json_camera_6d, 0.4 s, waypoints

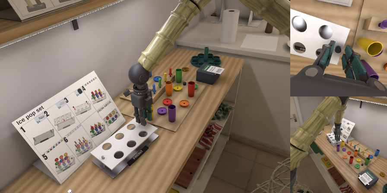R -6 99 1016, 8 81 58, 66 -48 59, 32. Base. Camera 1616, -8 -81 -58
{"arm": {"position": [-0.006, 0.099, 1.016], "rotation": [-0.752, -0.332, 0.570, 0.655, -0.477, 0.586], "gripper": 0.032}, "base": [0.000, 0.000, 0.000]}

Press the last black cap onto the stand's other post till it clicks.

{"arm": {"position": [0.021, 0.027, 1.026], "rotation": [-0.749, -0.335, 0.572, 0.658, -0.475, 0.584], "gripper": 0.032}, "base": [0.000, 0.000, 0.000]}
